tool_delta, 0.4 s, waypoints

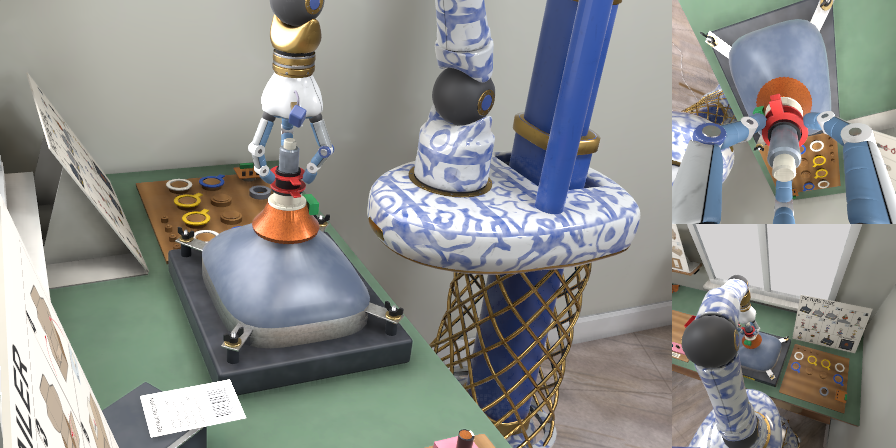R -35 461 1064, 1 100 0, -92 1 39, 48, tips 0 -31 147, 29 17 147, -27 16 146. Base. Camera 711, 4 46 89, 100 -8 0

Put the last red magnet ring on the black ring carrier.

R500499515500500500486t500505499i494497498m506496498 B500500500
